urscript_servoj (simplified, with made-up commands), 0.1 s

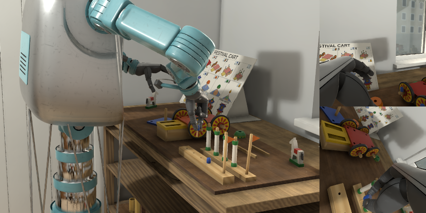R joints 63 70 -96 139 20 -55 57, 349 -212 880, 4 -8 -100, 86 51 0, 1, tips 15 35 124, 16 58 125, 7 45 63. L joints -13 34 11 115 84 -39 -5, 430 258 923, 26 -71 -65, -94 -4 -34, 89, tips 15 5 124, 21 -98 125, 4 -99 125. Torso joints 335. Base. Camera -366 -1599 1307, 38 90 -23, 92 -38 2
right: servoj([1.1053, 1.2177, -1.6738, 2.4291, 0.3446, -0.9656, 0.9926])
right: rq_move(253)
right: set_thumb([0.015, 0.035, 0.124])
right: set_index([0.016, 0.058, 0.125])
right: set_middle([0.007, 0.045, 0.063])
left: servoj([-0.2233, 0.5909, 0.1859, 2.0063, 1.4587, -0.6808, -0.0887])
left: rq_move(19)
left: set_thumb([0.015, 0.005, 0.124])
left: set_index([0.021, -0.098, 0.125])
left: set_middle([0.004, -0.099, 0.125])
set_torso([0.335])
set_base([0.000, 0.000, 0.0000])

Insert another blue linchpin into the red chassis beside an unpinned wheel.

right: servoj([1.1389, 1.0071, -1.5972, 2.3860, 0.4053, -1.2072, 1.1201])
right: rq_move(255)
right: set_thumb([0.016, 0.047, 0.120])
right: set_index([0.018, 0.047, 0.121])
right: set_middle([0.007, 0.045, 0.062])
left: servoj([-0.2228, 0.5910, 0.1858, 2.0052, 1.4600, -0.6810, -0.0899])
left: set_thumb([0.016, 0.005, 0.124])
left: set_index([0.021, -0.099, 0.125])
left: set_middle([0.004, -0.099, 0.126])
set_base([0.000, 0.000, -0.0001])
